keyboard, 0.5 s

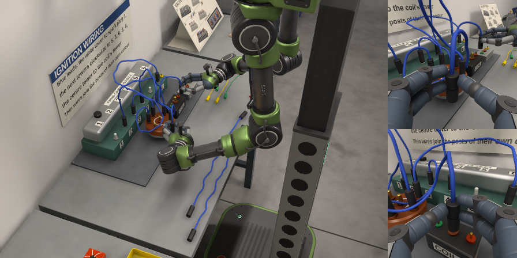R -49 1283 1646, -98 16 -14, -15 -7 99, 10, tips 0 -13 144, 12 15 146, -12 14 146. L -83 1254 1364, -29 18 94, 95 13 27, 11, tips 0 14 144, 12 -14 146, -12 -13 146. Base. Camera 1420, 0 68 73, 100 0 0

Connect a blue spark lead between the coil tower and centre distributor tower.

R> a15 f8 s2 x10 thumb 0 -5 4 index 0 5 2 middle 0 4 2 L> x11
